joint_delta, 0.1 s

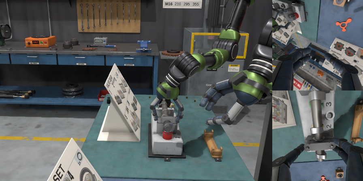R joints -52 27 68 -32 -70 -124, 489 212 145, 0 0 -100, -100 -1 0, 69, tips 0 -41 145, 12 45 147, -12 45 147. L joints 62 11 116 15 -95 -125, 409 573 326, 62 -33 -72, -1 91 -42, 36, tips 0 27 145, 12 -26 146, -12 -26 146. Torso joints 736. Base. Camera 569 1191 585, 4 -95 -32, -100 -5 1

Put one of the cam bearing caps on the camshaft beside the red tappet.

R500501495499504502485t500516497i500484499m500485499 L500500500500500500501t500500500i500500500m500500500 B500500500
